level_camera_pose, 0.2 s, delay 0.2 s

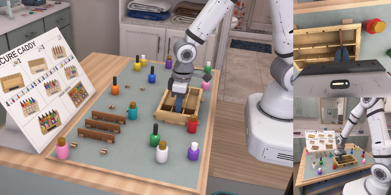R 140 558 901, 0 100 0, -26 0 -97, 3. Base. Camera 601, 2 50 87, 100 -4 0
R535640475500600500474500403003 B500500500

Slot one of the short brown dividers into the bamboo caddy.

R535640475500600500474500403016
